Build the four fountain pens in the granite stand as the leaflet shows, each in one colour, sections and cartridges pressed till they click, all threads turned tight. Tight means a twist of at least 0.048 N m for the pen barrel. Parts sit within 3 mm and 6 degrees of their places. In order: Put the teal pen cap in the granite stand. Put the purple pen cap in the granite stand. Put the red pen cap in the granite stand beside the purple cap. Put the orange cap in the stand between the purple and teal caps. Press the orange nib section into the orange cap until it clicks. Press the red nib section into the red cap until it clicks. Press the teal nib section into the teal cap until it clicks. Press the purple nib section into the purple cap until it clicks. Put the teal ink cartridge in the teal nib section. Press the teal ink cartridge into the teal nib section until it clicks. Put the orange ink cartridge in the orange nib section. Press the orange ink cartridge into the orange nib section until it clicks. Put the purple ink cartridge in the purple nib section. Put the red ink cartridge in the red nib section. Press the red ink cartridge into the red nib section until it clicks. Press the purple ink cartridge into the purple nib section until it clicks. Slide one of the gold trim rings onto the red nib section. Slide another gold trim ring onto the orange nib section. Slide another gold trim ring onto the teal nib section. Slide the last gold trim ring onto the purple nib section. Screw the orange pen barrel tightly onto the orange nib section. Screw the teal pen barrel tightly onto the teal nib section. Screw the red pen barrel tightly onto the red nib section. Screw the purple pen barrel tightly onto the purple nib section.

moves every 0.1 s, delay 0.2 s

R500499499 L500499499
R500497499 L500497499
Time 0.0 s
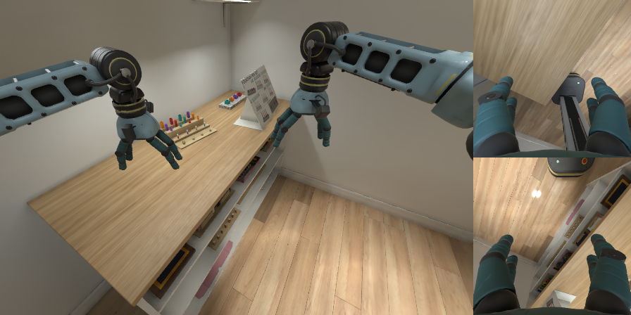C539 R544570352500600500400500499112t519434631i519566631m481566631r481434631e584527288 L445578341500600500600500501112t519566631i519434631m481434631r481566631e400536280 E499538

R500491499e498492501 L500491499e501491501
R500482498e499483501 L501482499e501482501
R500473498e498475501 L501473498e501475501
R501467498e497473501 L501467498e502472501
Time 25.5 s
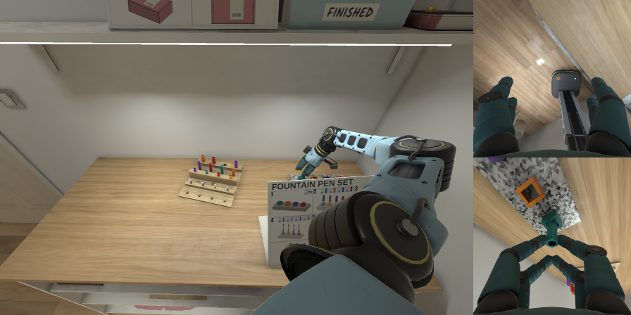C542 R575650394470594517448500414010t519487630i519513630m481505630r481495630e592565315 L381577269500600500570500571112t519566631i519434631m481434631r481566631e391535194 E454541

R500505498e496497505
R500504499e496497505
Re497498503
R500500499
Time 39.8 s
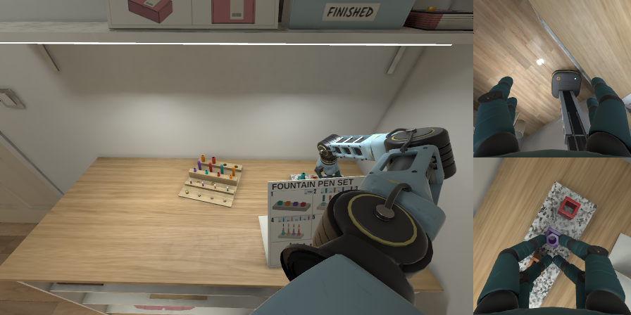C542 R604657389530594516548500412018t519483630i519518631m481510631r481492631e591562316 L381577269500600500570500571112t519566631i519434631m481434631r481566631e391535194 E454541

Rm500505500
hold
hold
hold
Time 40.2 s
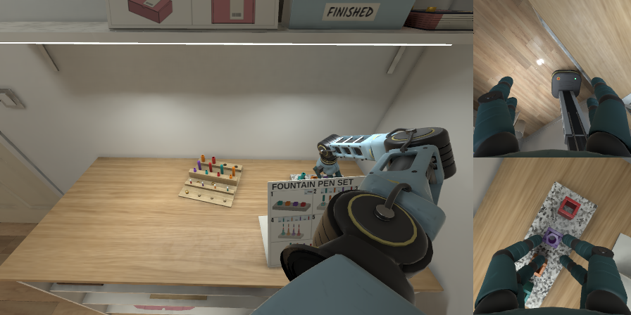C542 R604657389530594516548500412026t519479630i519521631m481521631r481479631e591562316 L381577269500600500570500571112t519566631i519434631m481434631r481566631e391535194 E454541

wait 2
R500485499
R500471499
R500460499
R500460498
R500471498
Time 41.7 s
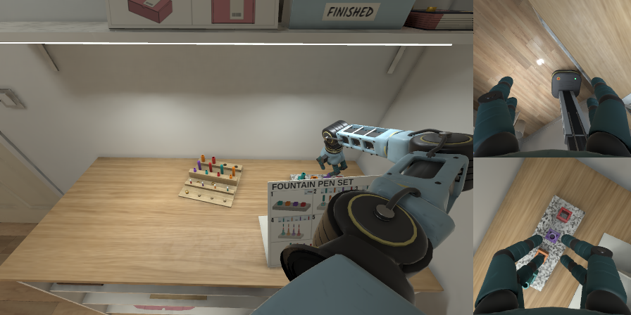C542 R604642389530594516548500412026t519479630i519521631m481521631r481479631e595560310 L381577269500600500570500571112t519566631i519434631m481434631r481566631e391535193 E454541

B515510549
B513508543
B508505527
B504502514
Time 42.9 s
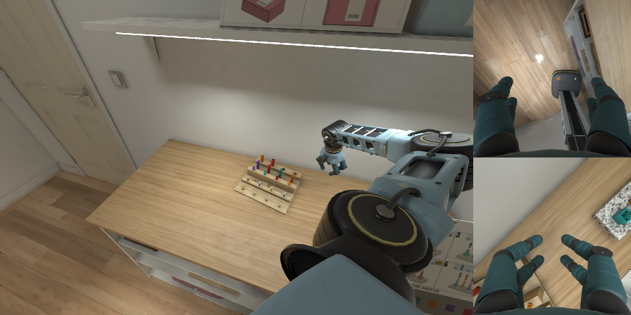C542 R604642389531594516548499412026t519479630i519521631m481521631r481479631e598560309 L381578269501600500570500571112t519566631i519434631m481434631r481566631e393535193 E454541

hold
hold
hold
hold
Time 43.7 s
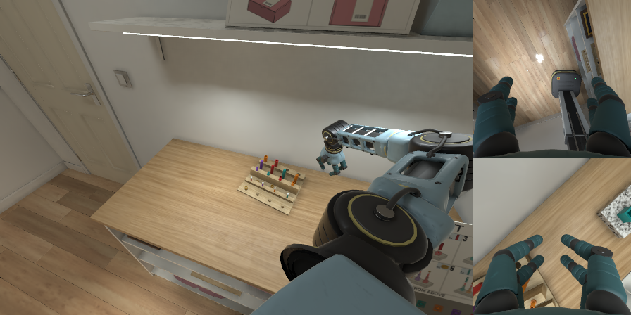C542 R604642389530594516548500412026t519479630i519521631m481521631r481479631e596560310 L381577269500600500570500571112t519566631i519434631m481434631r481566631e391535194 E454541

hold
hold
R492493501500493500500
R483489505500485500500
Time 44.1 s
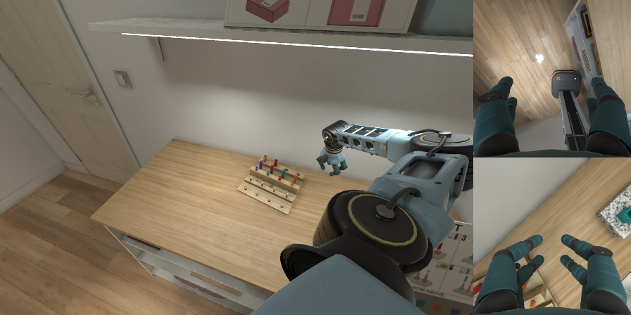C542 R604642389530594516548500412026t519479630i519521631m481521631r481479631e596560310 L381577269500600500570500571112t519566631i519434631m481434631r481566631e391535194 E454541

R468492511500472500500
R457499517500461500500
R450505521500455500500
R447508523501452500500
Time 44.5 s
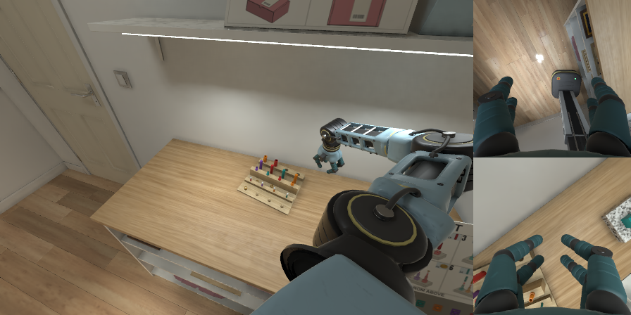C542 R596640392526594522566500425026t519479630i519521631m481521631r481479631e596559310 L381577269500600500570500571112t519566631i519434631m481434631r481566631e391535194 E454541

R448508524501452501500
R449508525501452501500
R449508527501452501500
R450509528501452501500
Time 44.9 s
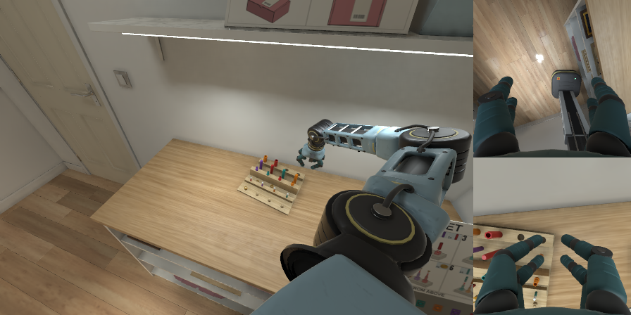C542 R578643400510594532596499472026t519479630i519521631m481521631r481479631e591560316 L381577269500600500570500571112t519566631i519434631m481434631r481566631e391535194 E454541

R451511528501454500500
R456515526501459500500
R469521519501471500500
R483524510501484501500
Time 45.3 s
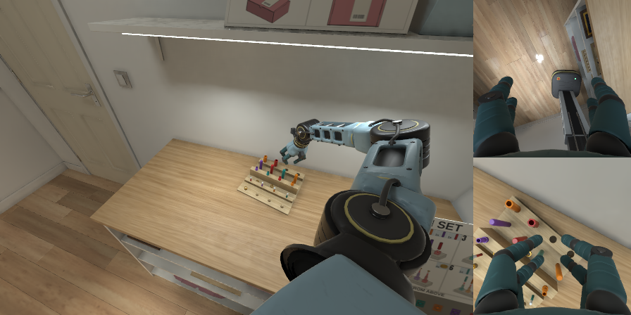C542 R561647411491594532596500528026t519479630i519521631m481521631r481479631e580562327 L381577269500600500570500571112t519566631i519434631m481434631r481566631e391535194 E454541

R494518503
R499509499501498500500
hold
R501499498
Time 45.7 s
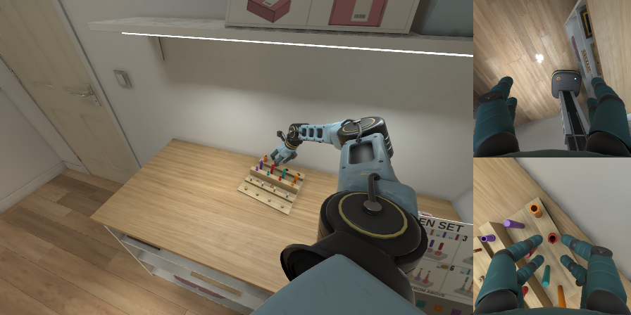C542 R554655414484594530589501546026t519479630i519521631m481521631r481479631e573565331 L381577269500600500570500571112t519566631i519434631m481434631r481566631e391535194 E454541

hold
R500500499
R500504499
R501509498e491503506
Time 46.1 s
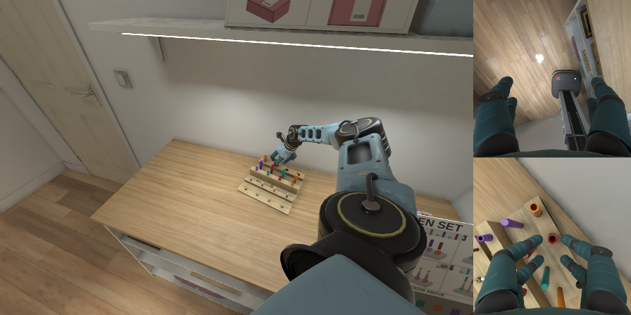C542 R554655415484594530589500546026t519479630i519521631m481521631r481479631e573565331 L381577269500600500570500571112t519566631i519434631m481434631r481566631e391535194 E454541

R501513498
R501513499
R501509498
R500504498
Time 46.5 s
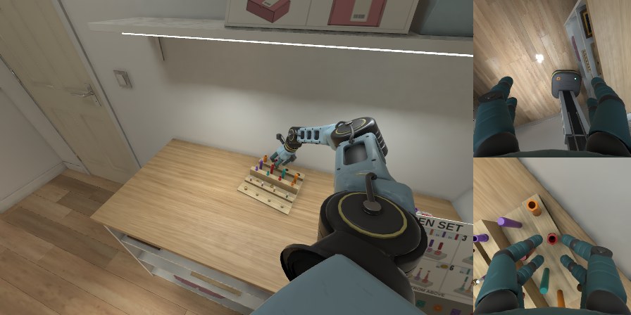C542 R555658414484594530589500546026t519479630i519521631m481521631r481479631e570566333 L381577269500600500570500571112t519566631i519434631m481434631r481566631e391535194 E454541

hold
Rt500504500i500496500m500496500r500504500
hold
Rr500504500
Rt500504500i500496500m500496500r500504500
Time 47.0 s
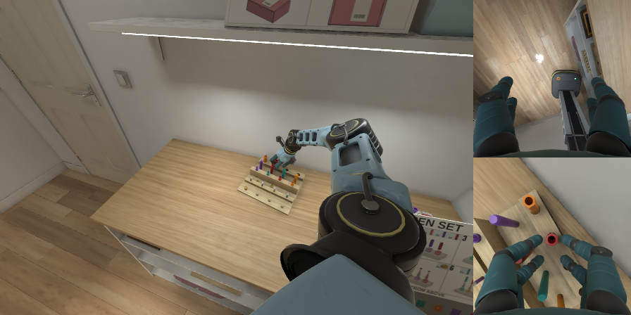C542 R555660414484594530589500546023t519480630i519520631m481520631r481480631e569567333 L381577269500600500570500571112t519566631i519434631m481434631r481566631e391535194 E454541

Ri500496500m500496500r500504500
Rt500503500i500496500m500496500r500504500
Rt500504500i500496500m500496500r500504500
Rt500499500i500501500m500496500r500504500
Rm500496500r500504500
Rt500498500m500496500r500504500
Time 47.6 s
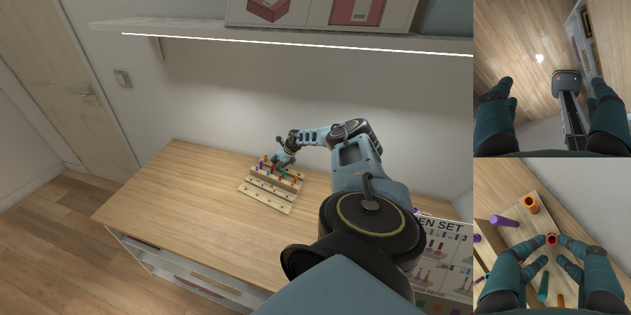C542 R555660414484594530589500546015t519485631i519516631m481512631r481488631e569567333 L381577269500600500570500571112t519566631i519434631m481434631r481566631e391535194 E454541

Rm500496500r500504500
Rm500496500r500504500
Rm500496500r500504500
Rt500504499i500493498m500495498r500505498
Rt500504500i500496500m500497500r500503500
Ri500496500r500503500
Rt500502499i500496499m500495498r500505498
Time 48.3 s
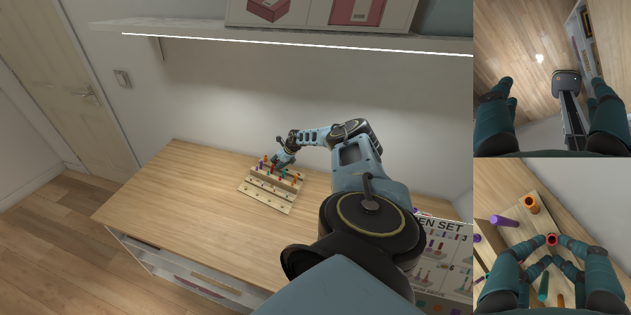C542 R555660414484594530589500546014t519485631i519514630m481507631r481493631e569567333 L381577269500600500570500571112t519566631i519434631m481434631r481566631e391535194 E454541

Rt500507497i500488495m500488494r500512494
Rt500511494i500481490m500481489r500519489
Rt500511495i500482491
Rt500511496i500482492m500481490
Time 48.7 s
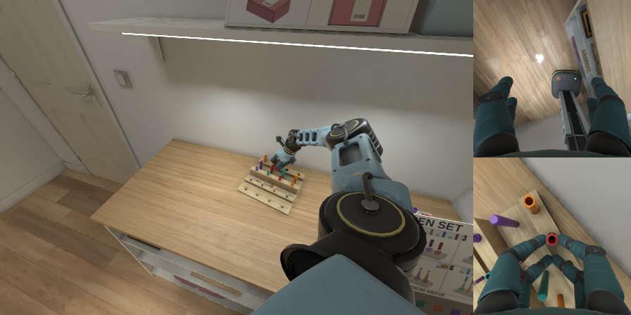C542 R555660414484594530589500546012t519486630i519514631m481506631r481494631e569567333 L381577269500600500570500571112t519566631i519434631m481434631r481566631e391535194 E454541

Rt500511496m500482490r500518490
hold
hold
R500489499
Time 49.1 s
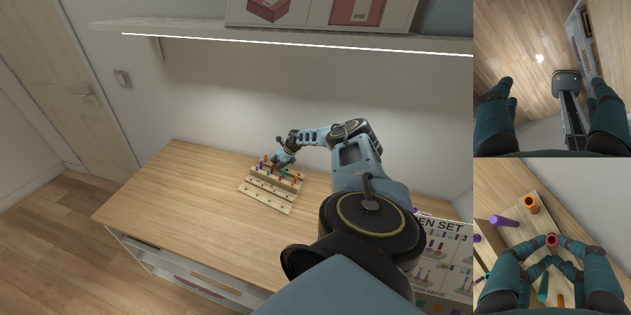C542 R555660414484594530589500546011t519486630i519513630m481505630r481495630e569567333 L381577269500600500570500571112t519566631i519434631m481434631r481566631e391535194 E454541

R500480499
R500473498
R500472498
R500480498
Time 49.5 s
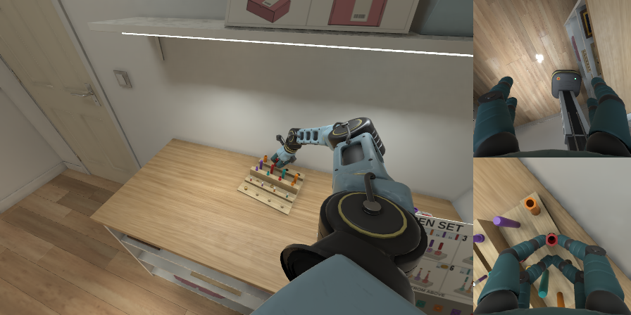C542 R555656414484594531589500546011t519486630i519513630m481505630r481495630e572565332 L381577269500600500570500571112t519566631i519434631m481434631r481566631e391535194 E454541

R500489499
hold
hold
hold
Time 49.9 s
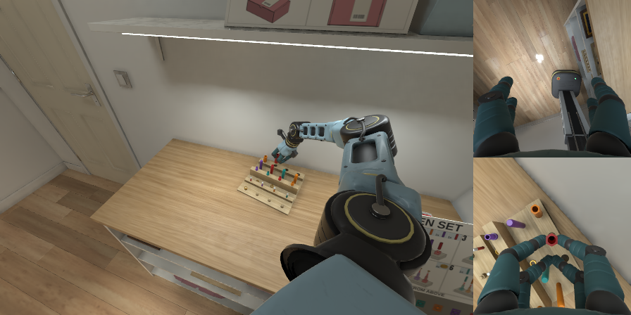C542 R555651415484594530589500546011t519486630i519513630m481505630r481495630e575563331 L381577269500600500570500571112t519566631i519434631m481434631r481566631e391535194 E454541

B499500499
B493497489
B482492472
B472487456
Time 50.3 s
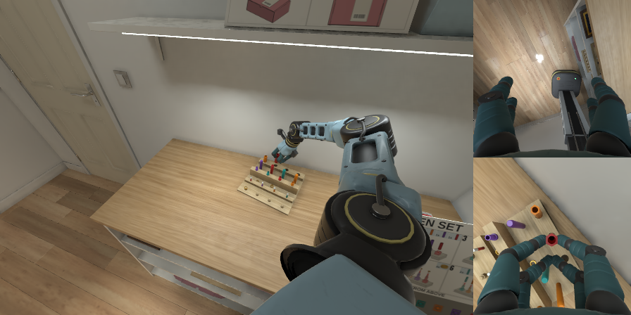C542 R555651414484594530589500546011t519486630i519513630m481505630r481495630e577563330 L381577269500600500570500571112t519566631i519434631m481434631r481566631e392535194 E454541

B469485450
B472487456
B481492471
B491496486
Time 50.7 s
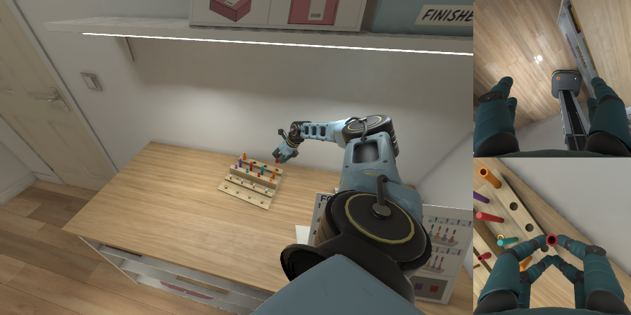C542 R554651414484594531589500546011t519486630i519513630m481505630r481495630e573563330 L381576269499600500570501571112t519566631i519434631m481434631r481566631e389535193 E454541

B492494484
B483488469
B474483454
B471481450
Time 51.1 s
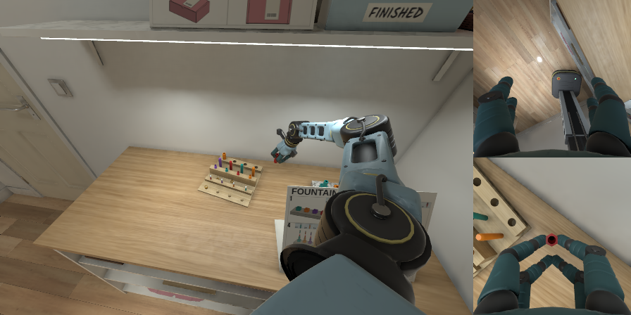C542 R555650415485594531589499546011t519486630i519513630m481505630r481495630e580563330 L381578269501600500570499571112t519566631i519434631m481434631r481566631e395535196 E454541

B476483457
B485490474
hold
hold
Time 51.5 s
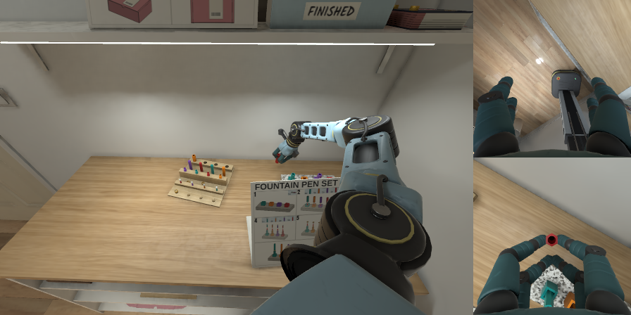C542 R553651414483594530589501546011t519486630i519513630m481505630r481495630e572563330 L381576269499600500570501571112t519566631i519434631m481434631r481566631e387535194 E454541

hold
hold
hold
hold
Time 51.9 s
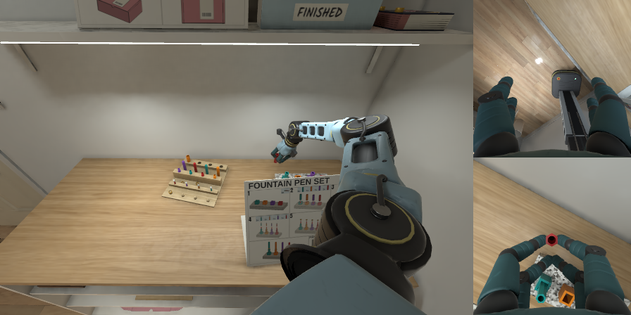C542 R555650415485594530589499546011t519486630i519513630m481505630r481495630e577563331 L381578269501600500570499571112t519566631i519434631m481434631r481566631e393535194 E454541

hold
hold
hold
hold
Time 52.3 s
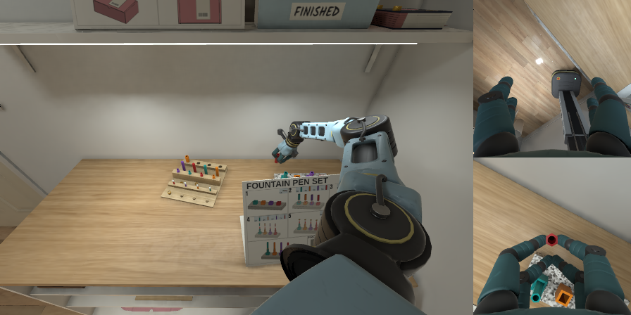C542 R554651415484594530589500546011t519486630i519513630m481505630r481495630e574563331 L381577269500600500570500571112t519566631i519434631m481434631r481566631e390535194 E454541

hold
R502499498
R501497498
R505489495500502500500
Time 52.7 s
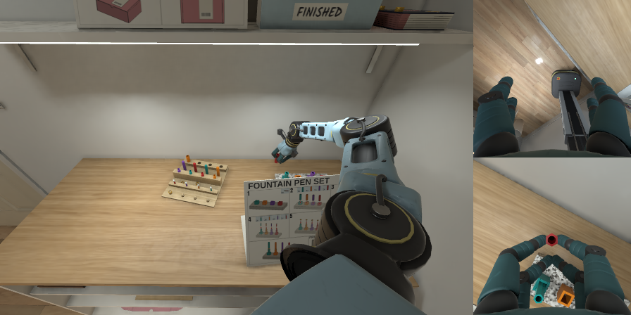C542 R555651414484594530589500546011t519486630i519513630m481505630r481495630e575563330 L381577269500600500570500571112t519566631i519434631m481434631r481566631e391535194 E454541

R512481491500504500500
R528480482500508500500
R543485475500512500500
R554489469500515500500
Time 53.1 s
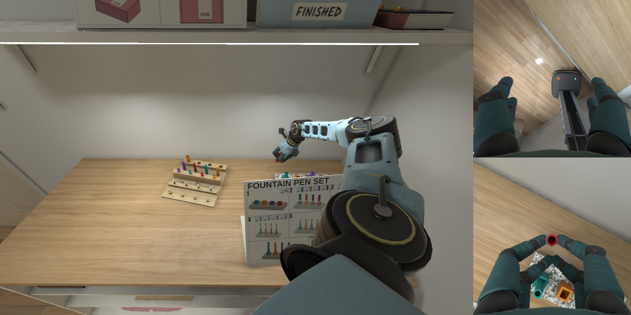C542 R558647413485594531590500544011t519486630i519513630m481505630r481495630e581561326 L381577269500600500570500571112t519566631i519434631m481434631r481566631e391535194 E454541

R557491468500516500500
R557492467500516500500
R557492468500516500500e527498462
R557492468500516500500e524500463
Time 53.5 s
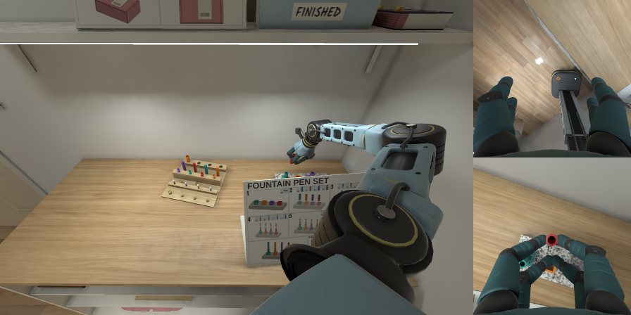C542 R575643403491594533596500527011t519486630i519513630m481505630r481495630e593560314 L381577269500600500570500571112t519566631i519434631m481434631r481566631e391535194 E454541

R556494468500516500500
R549502472500514500500
R540512477499511500500
R525521486499507500500
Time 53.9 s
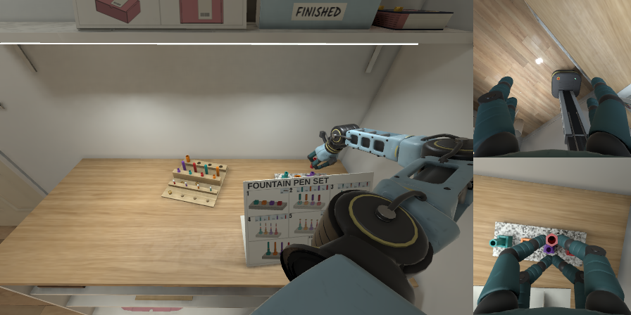C542 R595641392497594535600500508011t519486630i519513630m481505630r481495630e601559302 L381577269500600500570500571112t519566631i519434631m481434631r481566631e391535194 E454541

R513524493
R504517497
R501508498
hold
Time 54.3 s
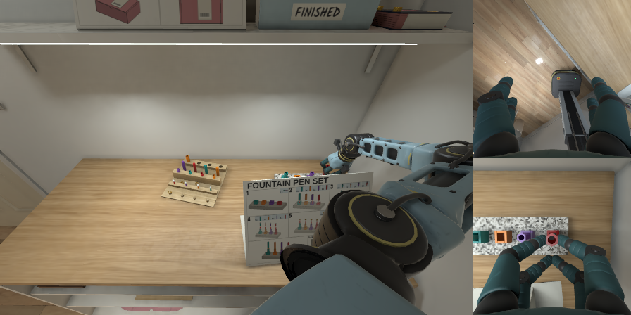C542 R604649388500594534600500500011t519486630i519513630m481505630r481495630e600561302 L381577269500600500570500571112t519566631i519434631m481434631r481566631e391535194 E454541

hold
hold
hold
hold
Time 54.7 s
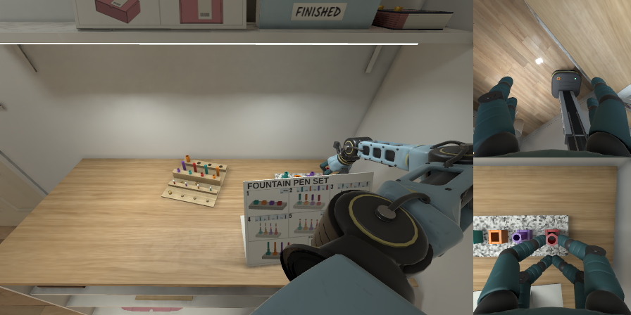C542 R604650388500594534600500500011t519486630i519513630m481505630r481495630e600561302 L381577269500600500570500571112t519566631i519434631m481434631r481566631e391535194 E454541

R500500500
hold
hold
hold
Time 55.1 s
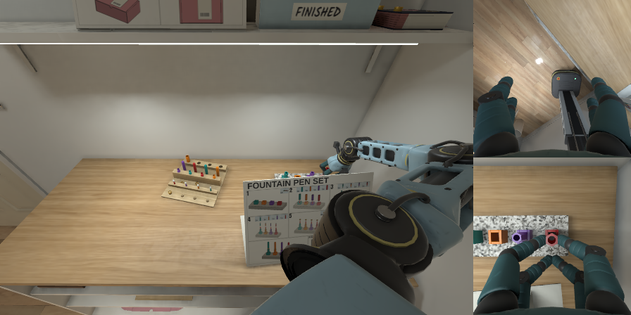C542 R604650388500594534600500500011t519486630i519513630m481505630r481495630e600561302 L381577269500600500570500571112t519566631i519434631m481434631r481566631e391535194 E454541

hold
R500499499
R500500499
hold
R500501499501501500500
hold
R500501499
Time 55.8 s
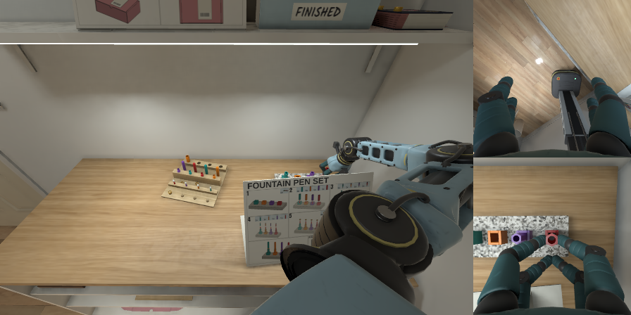C542 R604650388500594534600500500011t519486630i519513630m481505630r481495630e600561302 L381577269500600500570500571112t519566631i519434631m481434631r481566631e391535194 E454541

R500500499500500500500
R500500499
R500500498
hold
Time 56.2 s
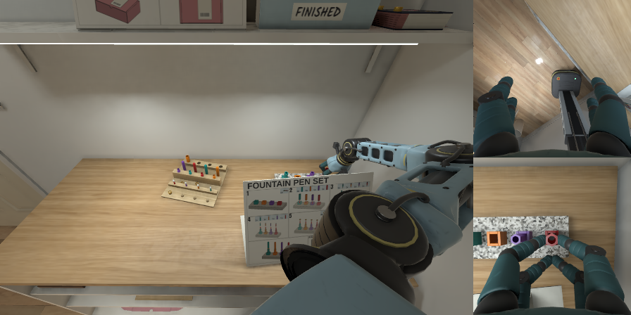C542 R604651388500594534600500499011t519486630i519513630m481505630r481495630e600561303 L381577269500600500570500571112t519566631i519434631m481434631r481566631e391535194 E454541

hold
R501499498
hold
R501499499
R500500499
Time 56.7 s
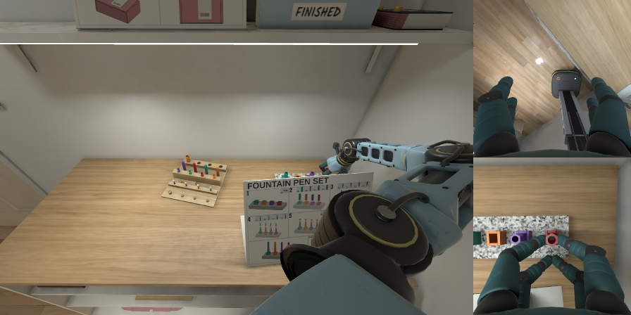C542 R604651388500594534600500499011t519486630i519513630m481505630r481495630e600561303 L381577269500600500570500571112t519566631i519434631m481434631r481566631e391535194 E454541

R499501499
R499502499
R500503499
R500504499
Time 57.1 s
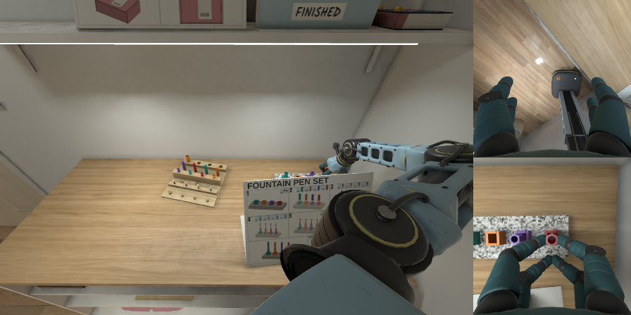C542 R604652388500594534600500499011t519486630i519513630m481505630r481495630e600561303 L381577269500600500570500571112t519566631i519434631m481434631r481566631e391535194 E454541

R500505499
R500506499
R500506499
R500505499
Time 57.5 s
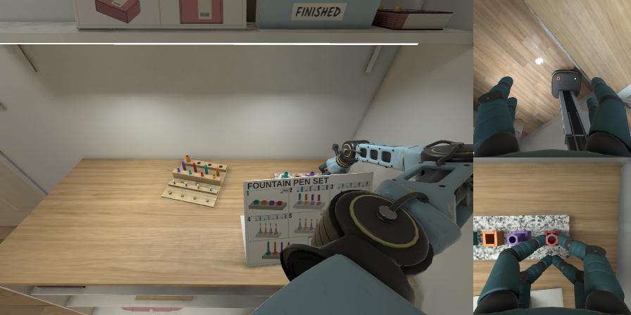C542 R604654388500594534600500500011t519486630i519513630m481505630r481495630e599562304 L381577269500600500570500571112t519566631i519434631m481434631r481566631e391535194 E454541

R500505498
R500505498
R500505498
hold
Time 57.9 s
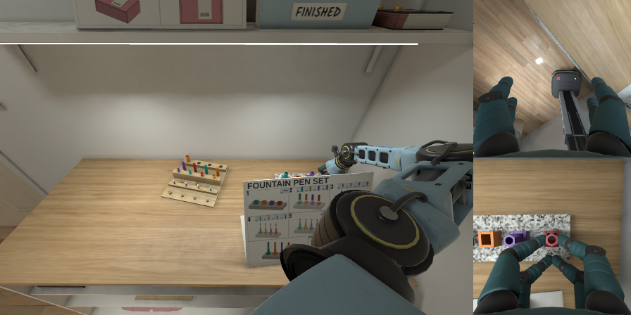C542 R604656388500594534600500499011t519486630i519513630m481505630r481495630e599562305 L381577269500600500570500571112t519566631i519434631m481434631r481566631e391535194 E454541

hold
hold
hold
hold
Rt500505498i500490496m500491495r500509495
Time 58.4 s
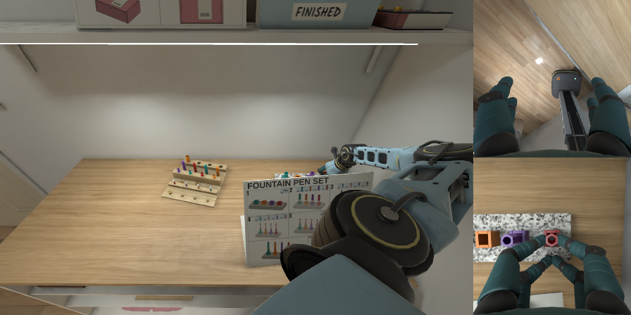C542 R604657388500594534600500500011t519486630i519513630m481505630r481495630e598562306 L381577269500600500570500571112t519566631i519434631m481434631r481566631e391535194 E454541

Rt500501500i500501500m500499500r500500499
Rt500498500i500502500m500502500r500498500
Rt500496500i500504500m500504500r500496500
Rt500491500i500508500m500514500r500487500
Rt500490500i500509500r500487500
Rt500496500i500504500m500511500
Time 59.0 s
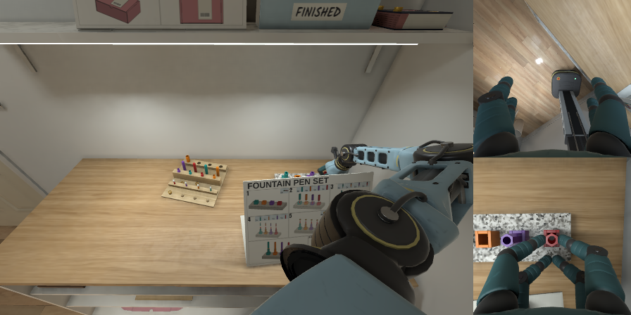C542 R604657388500594534600500500019t519482630i519517630m481510631r481490631e598562306 L381577269500600500570500571112t519566631i519434631m481434631r481566631e391535194 E454541

Rt500501500m500506500
hold
Rt500501501i500500501
Rt500500501
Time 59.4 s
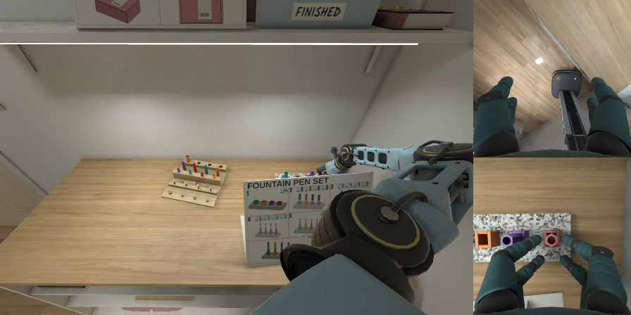C542 R604657388500594534600500499028t519478631i519522631m481521631r481479631e598562306 L381577269500600500570500571112t519566631i519434631m481434631r481566631e391535194 E454541

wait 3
R499485499e504499493
R500471499e507494488
R500460499e509492483
R501460498
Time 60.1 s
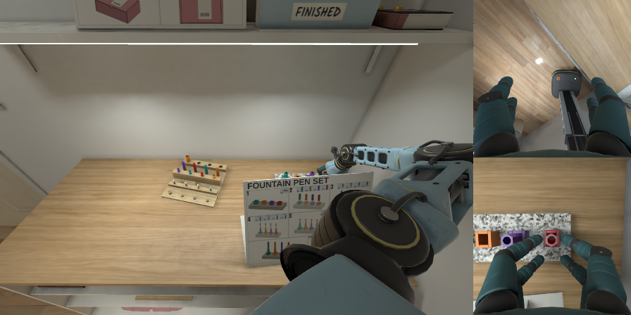C542 R604654388500594534600500500028t519478631i519522631m481521631r481479631e600562303 L381577269500600500570500571112t519566631i519434631m481434631r481566631e391535194 E454541

R500471498
hold
hold
hold
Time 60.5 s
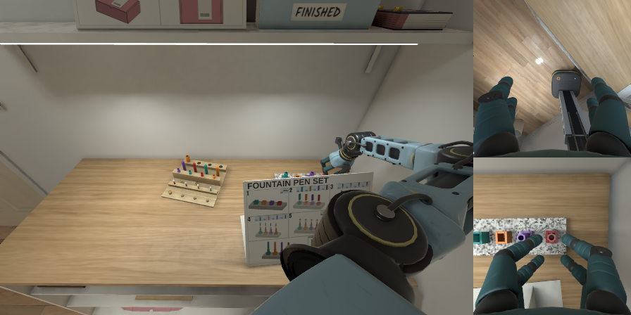C542 R604643388500594535600500499028t519478631i519522631m481521631r481479631e602559299 L381577269500600500570500571112t519566631i519434631m481434631r481566631e391535195 E454541

hold
hold
hold
hold
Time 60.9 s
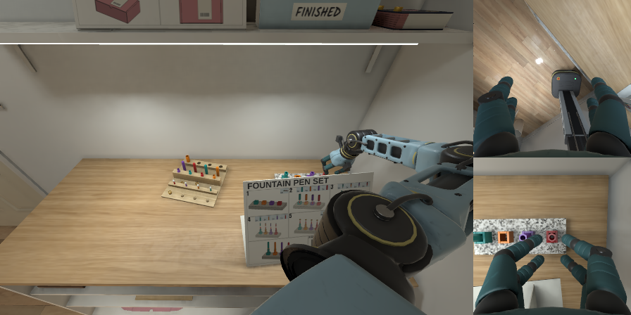C542 R604642388500594534600500499028t519478631i519522631m481521631r481479631e602559299 L381577269500600500570500571112t519566631i519434631m481434631r481566631e391535194 E454541

R500499498
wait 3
B503502505
B510509519
R499498499 B520519537
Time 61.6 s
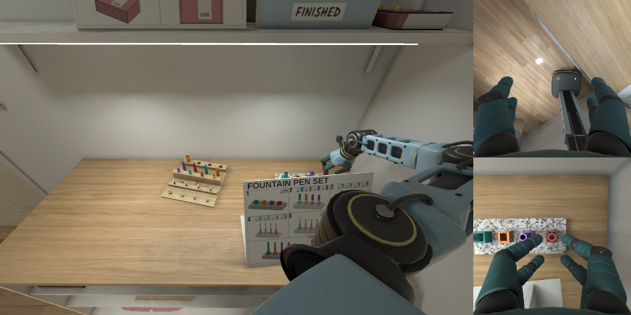C542 R604642388500594534600500499028t519478631i519522631m481521631r481479631e601559299 L381577269500600500570500571112t519566631i519434631m481434631r481566631e390535194 E454541

B528527551
B531530556
B529527552
B522521540
